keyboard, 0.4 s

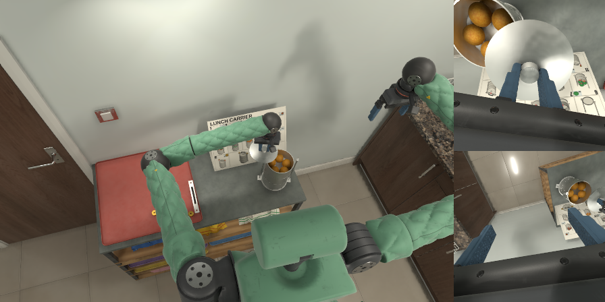R 594 917 699, 0 100 0, -97 0 -23, 110. L 215 1317 789, 0 100 0, -100 0 6, 27. Base. Camera 1611, 3 86 51, 100 -3 0

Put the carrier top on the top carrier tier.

R> d1 L> d69 s14 x10
